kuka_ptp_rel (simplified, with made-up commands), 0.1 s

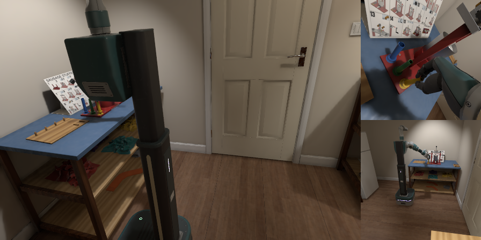R joints 25 54 -24 90 21 -88 71, 531 -467 882, -7 -4 -100, 51 -86 -1, 4, tips 15 36 124, 24 55 125, 7 54 126, -11 43 56, -22 42 51. Torso joints 744. Base. Camera -455 698 1349, 29 -86 -43, -96 -29 -7

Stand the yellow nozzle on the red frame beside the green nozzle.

PTP_REL {A1 -0.12, A2 -0.11, A3 -0.04, A4 -0.28, A5 -0.13, A6 0.33, A7 0.03}
GRIP(0.0)
